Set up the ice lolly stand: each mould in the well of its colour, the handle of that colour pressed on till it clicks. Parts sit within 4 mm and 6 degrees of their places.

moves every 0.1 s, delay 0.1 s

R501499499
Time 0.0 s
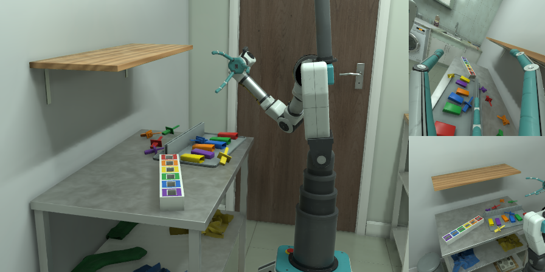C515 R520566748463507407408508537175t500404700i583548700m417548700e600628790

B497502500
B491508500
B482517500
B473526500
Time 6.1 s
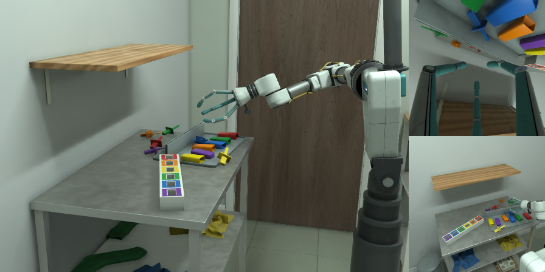C515 R497606722411545502486476404059t500464699i531518699m469518699e643569763

R534527540488526472500
R541525541488524472500
R545522539489522473500
R548518535489519474500
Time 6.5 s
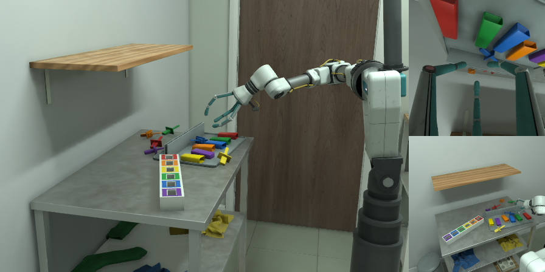C515 R508616736430569516454473416059t500464699i531518699m469518699e642567763

R546513529489516477500
R542510523490513480500
R536506517491510484500
R530505512492507487500
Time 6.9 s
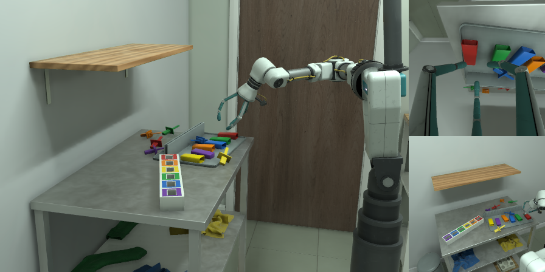C515 R524622746451586517434477428059t500464699i531518699m469518699e645564763

R520502507494505492500
hold
R505499500499501498500
hold
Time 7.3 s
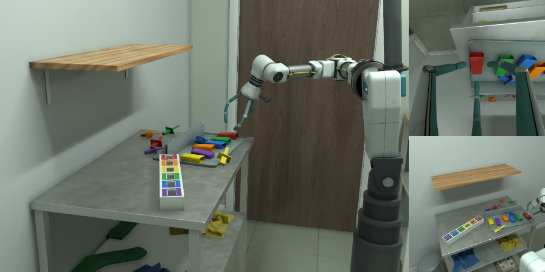C515 R530624748460591514429479433059t500464699i531518699m469518699e648562763

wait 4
R501498498
R501497498
hold
hold
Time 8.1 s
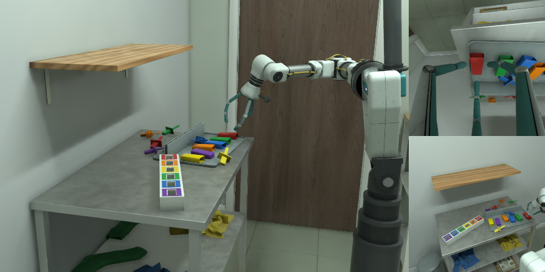C515 R530624748461591514429479433059t500464699i531518699m469518699e647562763

hold
R499505499
R497512500
R497517500
R497518500
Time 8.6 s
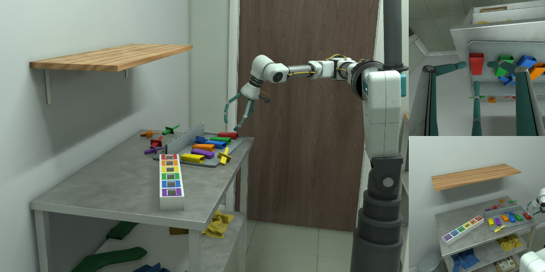C515 R530625748461591514429479433059t500464699i531518699m469518699e647562763

R498516500
R498514500500500500500
R499511500
R499508499
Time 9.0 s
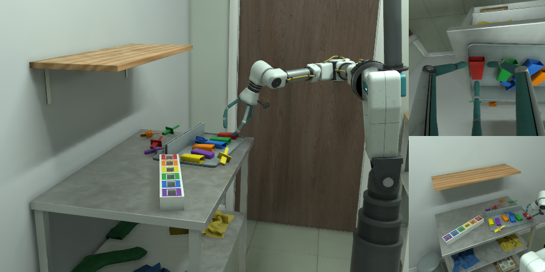C515 R529630749461591514429479433059t500464699i531518699m469518699e646564763

R500505499
hold
hold
Rt500503500i498499500m502499500
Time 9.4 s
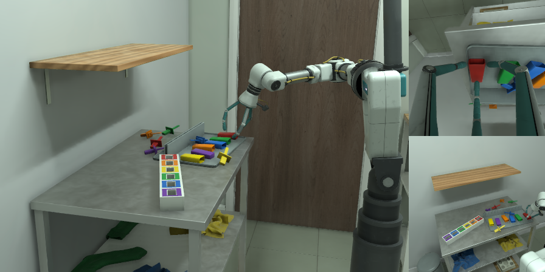C515 R529633749461591514429479433059t500464699i531518699m469518699e646564763

Rt500508500i493496500m507496500
Rt500512500i490494500m510494500
Rt500502500i498499500m502499500
Rt500504499i493495498m505497499
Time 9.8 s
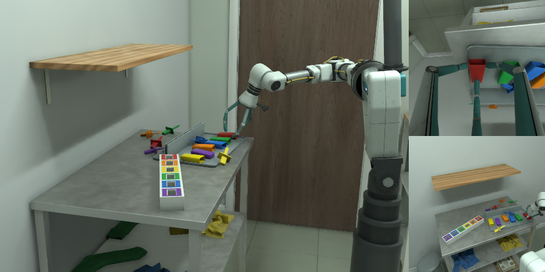C515 R529633749461591514429479433045t500471700i526516700m476514699e646564763

Rt500508497i487490495m510494496
R501498498t500512496i485489495m513492495
R500494496t500511497i488489496m508495497
R500490494t500513497i488485496m505497499
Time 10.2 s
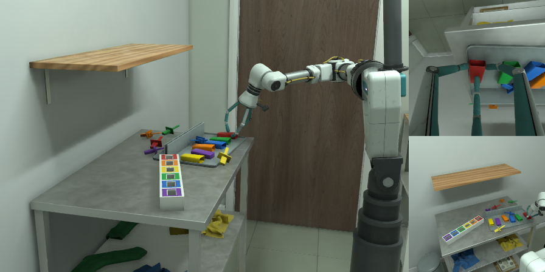C515 R529633749461591514429479433034t500473698i522517699m486508696e646564763

R499484490i489483496
R498480488
R498478487
R498479488
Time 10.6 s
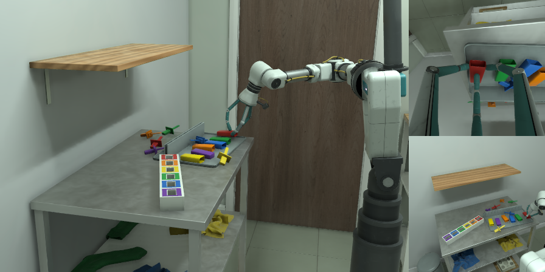C515 R528630747461591514429479433030t500474698i522517699m491505695e645564763

R499485491i489482495
R500491494
hold
hold
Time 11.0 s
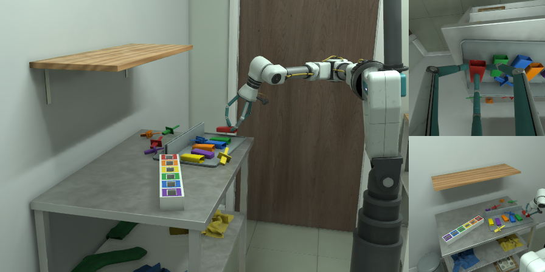C515 R528625744461591514429479433030t500473698i522517699m491505695e643564763

hold
R496491493501498500500e495498500
R492484487503494499500i489482495e488496500
R485479478508484499500
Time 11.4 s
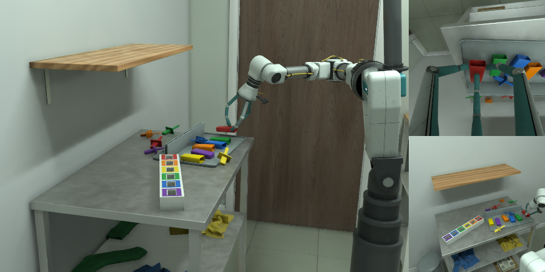C515 R527624743461591514429479432030t500473698i522517699m491505695e643564763

R480479470514474498500
R475481463520463498500
R472482457524455498500i490482495
R469483452527451498500
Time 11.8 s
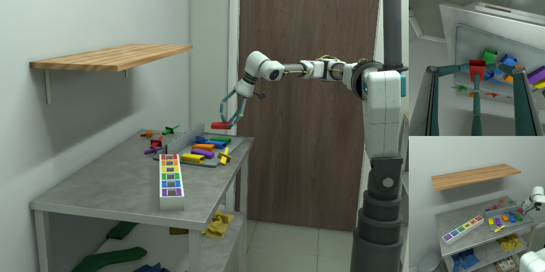C515 R521618734458590516451492413031t500473698i523516699m491505695e634563762

R467483447528449499500
R465484443529449499500
R463486440530449500500
R463487438531450501500e452500484
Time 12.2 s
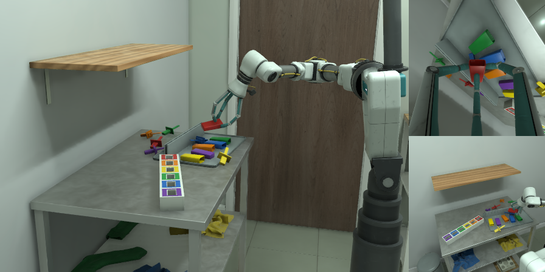C515 R510613718451585517503521402031t500473698i524515699m491505695e620565760

R462487437531451502500e453498482
R463488436532451503500e455496480
R464490436533452504500
R466492437534453504500
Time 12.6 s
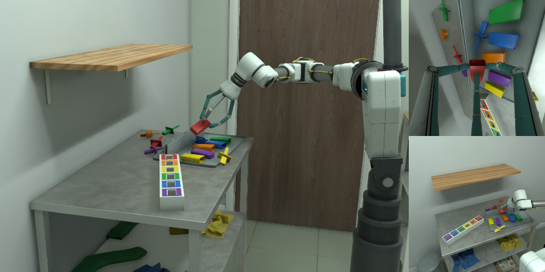C515 R497609699441579515549551429031t500473698i524515699m491505695e604565754

R467493438534454505500
R468494439535455506500
R470496441536455507500
R472498444538457508500
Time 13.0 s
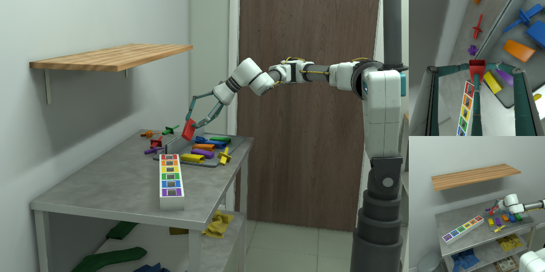C515 R487607682431572512568569475031t500473698i524515699m491505695e591563746

R475499447539458509500e474490480
R478501451539459509500e478489482
R480501456539460510500
R483503462538463510500
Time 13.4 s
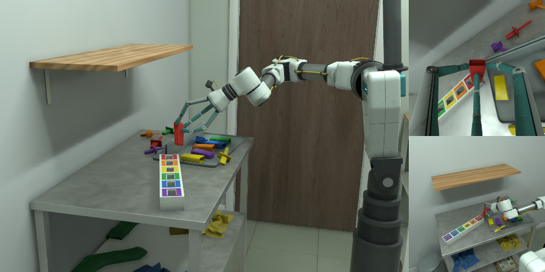C515 R477606664421561504557571542031t500473698i524515699m491505695e581561739

R486504468536467510500
R489505472532472509500
R491505477527477509500
R494507481521482507500
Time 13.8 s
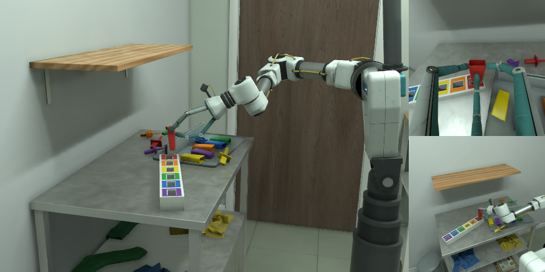C515 R471607653415552497528552581031t500473698i524515699m491505695e577558735

R495510485515487505500
R497508490509492503500
R499504493
hold
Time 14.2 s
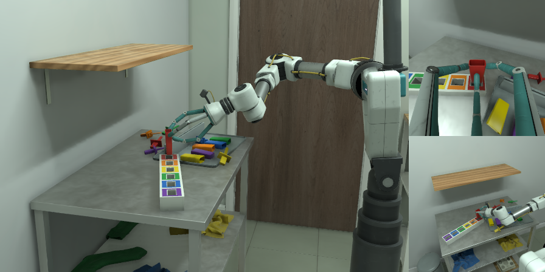C515 R470609649413548493514539591031t500473698i524515699m491505695e575558733

hold
hold
R502504500498501501500
R502510501496502502500
R502515502495502502500
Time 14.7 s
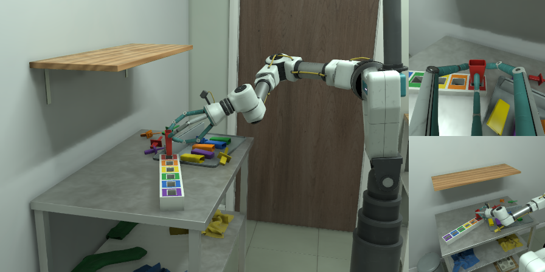C515 R470610648412548492513538591031t500473698i524515699m491505695e575558732

R502517501
R501518500
R501518499
R501519499500501500500
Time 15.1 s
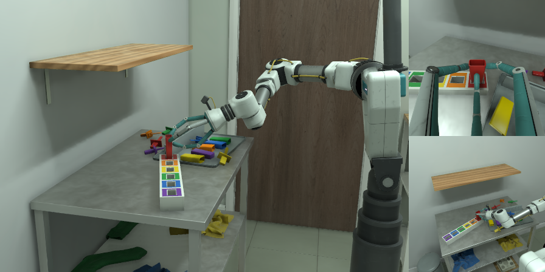C515 R470615649412546492514543589031t500473698i525515699m491505695e575564733

R501517498
R501515498
R501511499
R501507499
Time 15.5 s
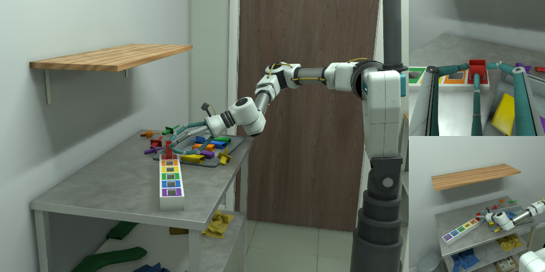C515 R470621649412546492515543589031t500473698i525515699m491505695e575567732

hold
hold
hold
hold
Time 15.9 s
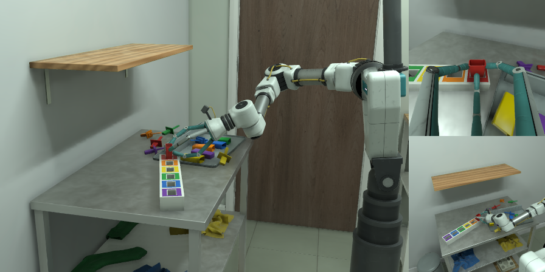C515 R470623649411546493515543589031t500473698i525515699m491505695e575569732

R501498499t500506499i493491498
R501497499t500501500i499500500
Rt500499500i501500500m499501500
Rt500498500i501500500m498501500
Rt500498500i502500500m497501500
Rt500498500i502501500m497502501
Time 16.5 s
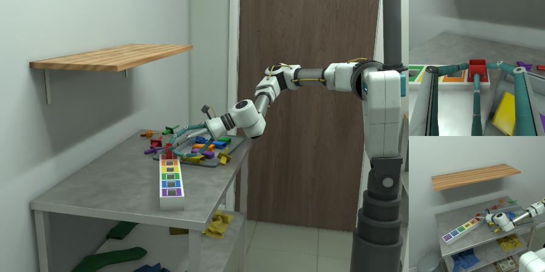C515 R470623649412546492515543589035t500471699i527517699m490505695e575568732

R501497498t500497500i503501500m497502501
R501493499m494504501
R505486499t500499500i500499500m488507502
R509478500t500499500m487507503
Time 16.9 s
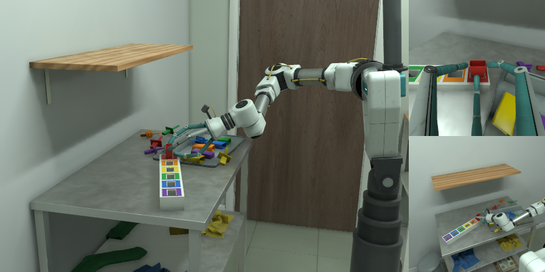C515 R470622649412546492515543589043t500468699i530518699m486508696e575568732

R515473503496502496500t500499501m490506503
R518473505490505492500
R519479508482510485500
R517487510476515480500m499501500
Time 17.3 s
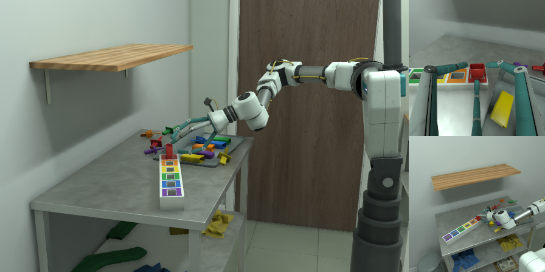C515 R474615650413548492517545587053t500467700i529517699m472516699e577564735

R516493512472520476500
R515497513471523474500
R516499515471526473500
R516501517472528472500
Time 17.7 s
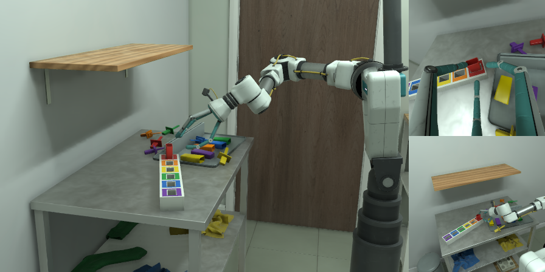C515 R479614654424565492544560567054t500467700i529517699m471517699e580559738

R517503519473530472500
R518505519475531472500
R518506521477533473500
R518506522479535473500e503492502
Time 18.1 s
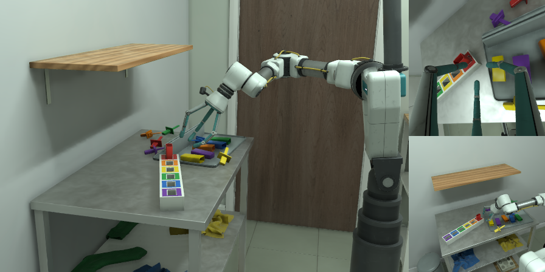C515 R485616660444582490577556530054t500467700i529517699m471517699e582555739

R518507523481536473500e502491501
R517507522483537472500e499493499
R516507521485538472500
R514507520488539472500
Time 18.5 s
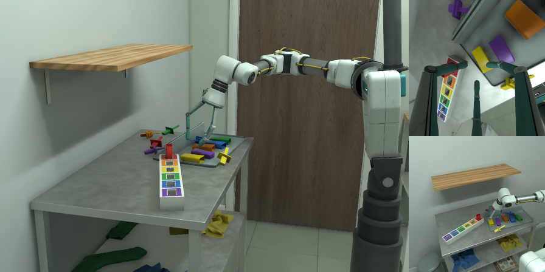C515 R492619667465593488593533487054t500467700i529517699m471517699e583553740

R512506519490540472500
R511506517493541472500
R508506515495541472500e483496483
R506505514497541472500
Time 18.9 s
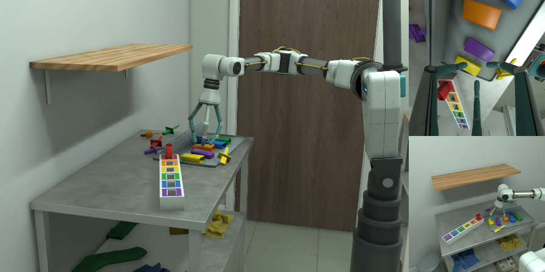C515 R497622674489598486584502445054t500467700i529517699m471517699e580552738

R503504512500540472500
R501503511502540472500
R499503508504537473500
R498502506505534475500
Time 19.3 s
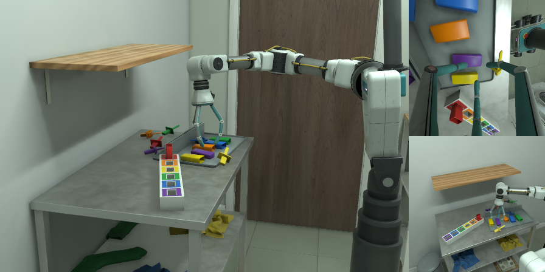C515 R500624678512598483549479415054t500467700i529517699m471517699e574551731

R498502505506529478500
R497502504506524481500e477501467
R495502504505518486500
R494502503504512490500
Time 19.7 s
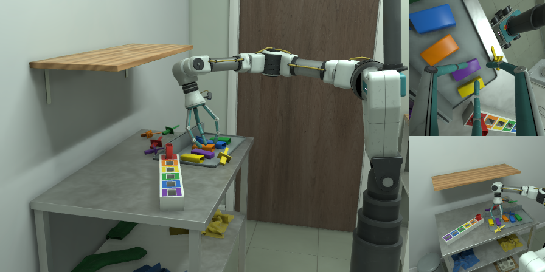C515 R500625680531593481512476404054t500467700i529517699m471517699e566552721

hold
hold
R500499500
hold
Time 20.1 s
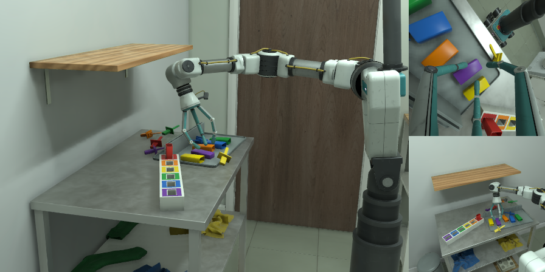C515 R499626681537591481500479402054t500467700i529517699m471517699e562552715

hold
hold
R497504502
R493509505500501500500
R490513507
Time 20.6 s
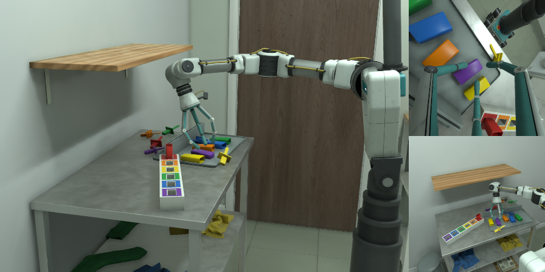C515 R498626681537591481500479402054t500467700i529517699m471517699e562552715

R489514507
R490513506
R491511504501500501500
R493509503
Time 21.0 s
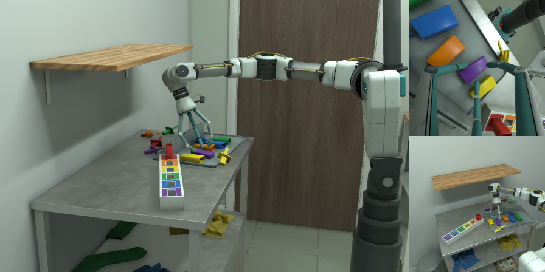C515 R495630684537591480499479402054t500467700i529517699m471517699e559555711

R495507502
hold
hold
hold
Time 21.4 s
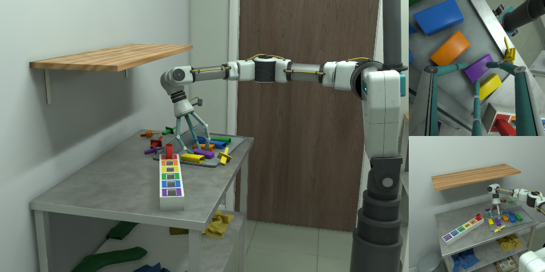C515 R493633685537591481499479402054t500467700i529517699m471517699e558557708

Rt500503500i498499500m502499500
Rt500509500i493496500m507496500
Rt500502500i498499500m502499500
Rt500505498i493496498m507495498
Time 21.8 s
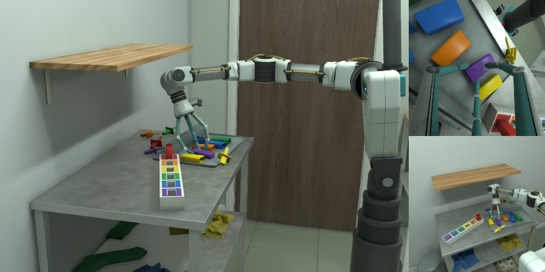C515 R492633685537591481499480402046t500471700i525514699m474516700e558557708

Rt500510497i489493497m513491496
Rt500513497i486492496m515490496
R502498499t500511497i491495497m512489496
R504495498t500513497i494497498m512484496
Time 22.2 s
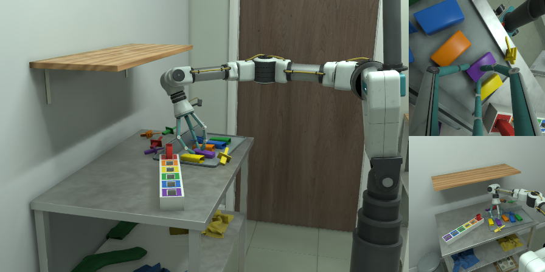C515 R492633685537591481499480402033t500473699i513507696m479518699e558557708

R507491496i497499500m512483496
R511486493i499500501m511483496
R514482492i499499500m511482495
R515481491
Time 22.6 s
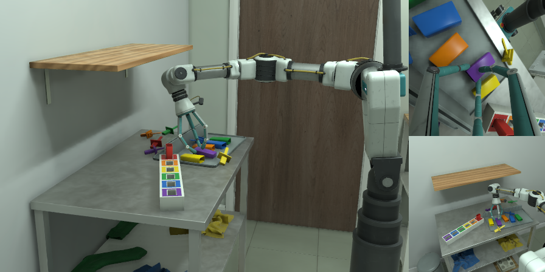C515 R494631684537591481499480402031t500474699i510506696m478517699e559556710

R515482492
R511487494
hold
hold
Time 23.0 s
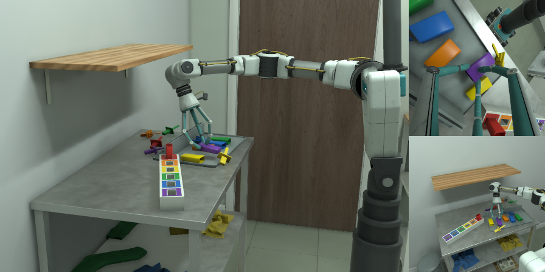C515 R498626682536591481499480402031t500473699i509505695m478517699e562553715

hold
Rm511481495
hold
R501498498
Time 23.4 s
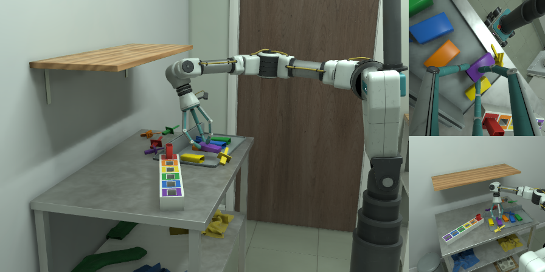C515 R498626682537591481499480402031t500473699i509505695m477516699e562553716

R500495495500500503500e501495502
R499492491501501507500
R499489487501501513500
R500488483502501518500
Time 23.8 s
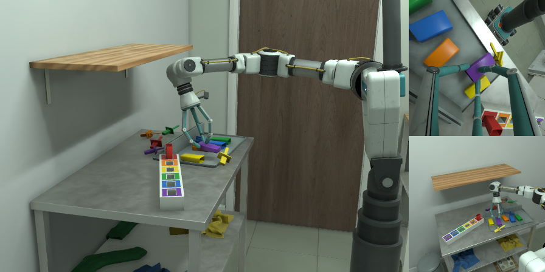C515 R498625681533592481500480402031t500473699i509505695m477516699e563552717

R500486479503502524500
R500485473504502529500
R499482465505502532500e528486531
R499480456505501533500e523486523
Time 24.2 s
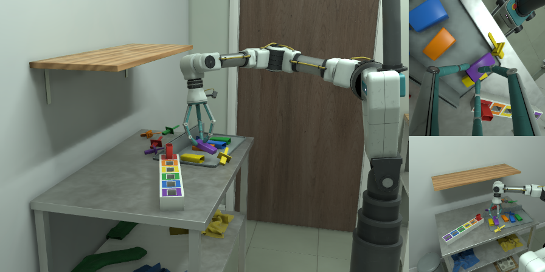C515 R495622675508598485503485401031t500473699i509505695m477516699e570548727

R497478445506500534500e513486511
R496477434506499534500e501488498
R494475425506498533500
R493475418506497531500
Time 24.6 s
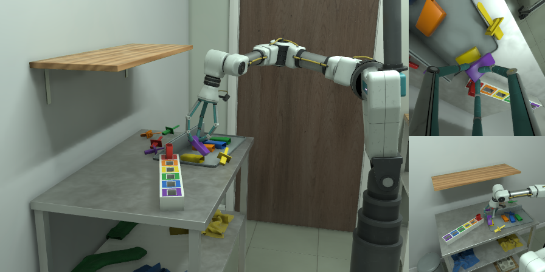C515 R491615659473596492506494400031t500473699i509505695m477516699e575543731

R492476414507496528500
R492479412507496526500m511481495e465495450
R491482411507495523500e463495440
R492486411507493522500e465496435
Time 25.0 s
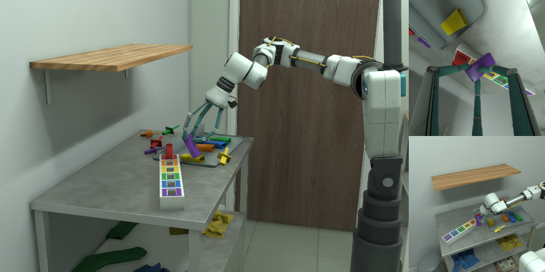C515 R487608634446584498510504401031t500473699i509505695m476516699e567540720

R492490411508492520500
R493494412508491519500
R493498412509489518500
R493502413509488518500e480508425
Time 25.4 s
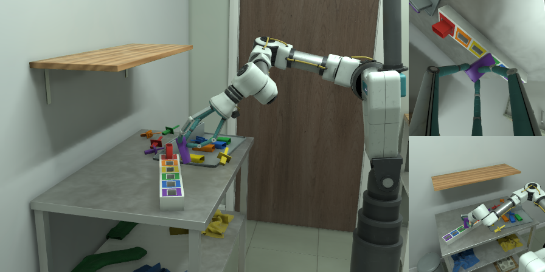C515 R483604607429571499517515403031t500473699i509505695m476515699e556539698

R494506418510486517500e486507431
R496509425510485516500
R497511436509486514500
R498513446507487512500
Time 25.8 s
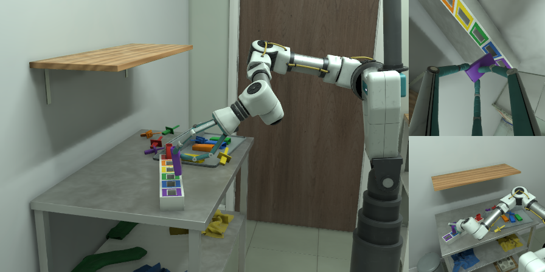C515 R480605582418558495526529408031t500473699i509505695m476515699e551541675

R498513459505490509500
R499513470
R500509481502496503500
hold
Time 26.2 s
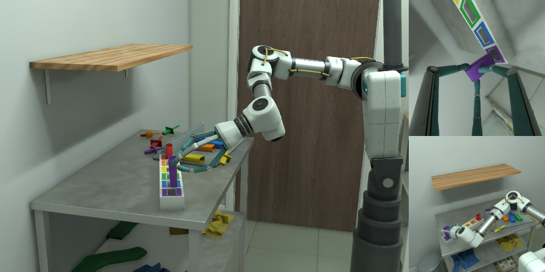C515 R479609569414550490532537413031t500473699i509505695m476515699e550545664

Rt501512498
hold
hold
R499504500502499502500
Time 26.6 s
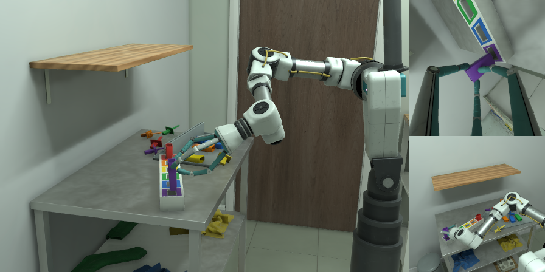C515 R479610567414550489533538414031t500472700i509505695m476514699e550546662

R498510500504498503500
R498515500504498503500
R499518500503498502500e499508496
R501519500
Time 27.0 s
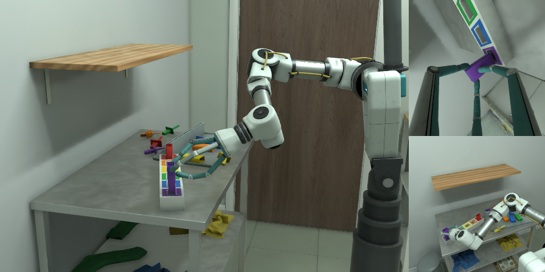C515 R478613567413548489533541415031t500472700i509505695m476514699e549548661

R501519500
R501522499m516488495
R501523497m519493495
R500521497
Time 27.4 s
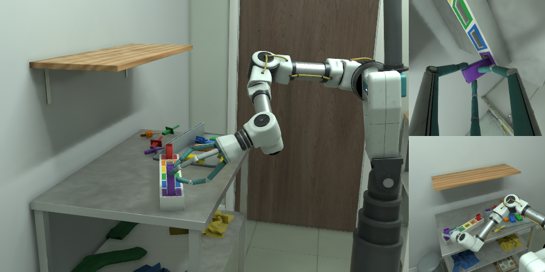C515 R478618568412547489533542416034t500470700i509505695m471509699e549550660

R500517497
hold
hold
Rm519492495
